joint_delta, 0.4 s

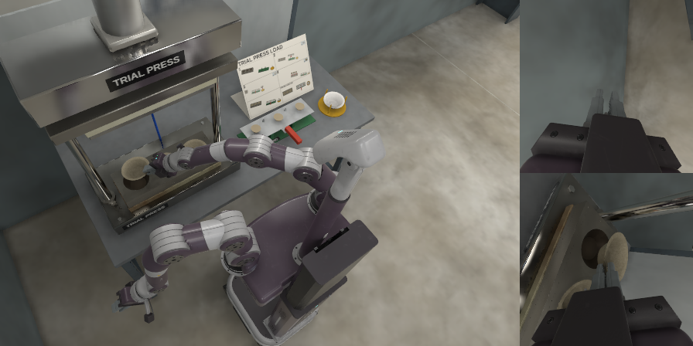R joints -45 42 27 55 1 5 -91, 548 296 1023, 55 55 -62, 44 44 78, 7. L joints 75 12 53 104 0 -35 -90, 176 609 912, 19 68 -71, -18 -68 -71, 15. Torso joints 719. Base. Camera -242 417 2209, 39 -34 -85, -57 -82 7

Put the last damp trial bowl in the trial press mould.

R493529491475467499533493 B500500500
